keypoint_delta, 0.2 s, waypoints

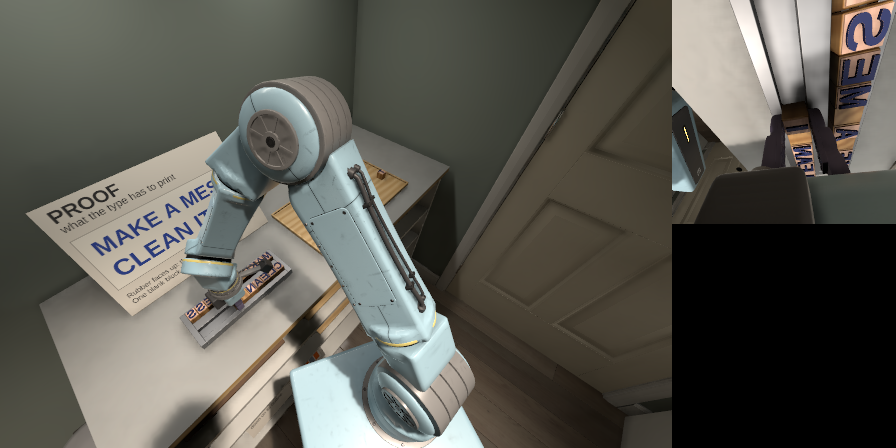R -234 607 276, 0 100 0, -75 0 66, 25. Head -18 49. Camera 646, 0 75 66, 100 0 0

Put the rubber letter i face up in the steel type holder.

R500502501483500516520500483
